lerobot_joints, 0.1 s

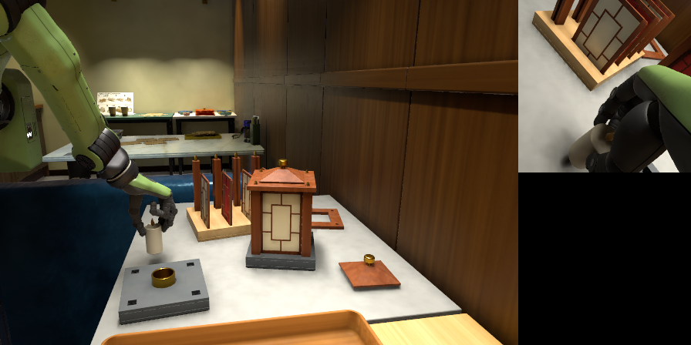R joints -40 134 138 -26 114, 409 -217 84, 0 0 -100, 89 45 0, 29, tips 15 23 124, 24 67 125, 6 68 125, -10 42 56. Torso joints 593. Base. Camera 450 -1011 402, 24 94 -25, 97 -25 0
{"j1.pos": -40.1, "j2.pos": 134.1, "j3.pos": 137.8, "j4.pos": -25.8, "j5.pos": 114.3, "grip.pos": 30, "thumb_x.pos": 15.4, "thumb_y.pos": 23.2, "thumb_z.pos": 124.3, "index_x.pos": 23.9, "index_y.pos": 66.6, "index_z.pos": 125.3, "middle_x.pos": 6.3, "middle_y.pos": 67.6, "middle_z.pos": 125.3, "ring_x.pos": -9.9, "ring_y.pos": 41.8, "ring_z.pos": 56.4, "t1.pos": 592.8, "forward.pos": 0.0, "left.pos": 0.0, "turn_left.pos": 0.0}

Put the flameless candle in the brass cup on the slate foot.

{"j1.pos": -40.3, "j2.pos": 134.0, "j3.pos": 137.7, "j4.pos": -25.8, "j5.pos": 114.2, "grip.pos": 15, "thumb_x.pos": 16.4, "thumb_y.pos": 40.2, "thumb_z.pos": 120.3, "index_x.pos": 22.9, "index_y.pos": 58.6, "index_z.pos": 123.3, "middle_x.pos": 6.3, "middle_y.pos": 59.5, "middle_z.pos": 122.2, "ring_x.pos": -9.9, "ring_y.pos": 41.9, "ring_z.pos": 56.1, "t1.pos": 620.8, "forward.pos": 0.0, "left.pos": 0.0, "turn_left.pos": 0.0}
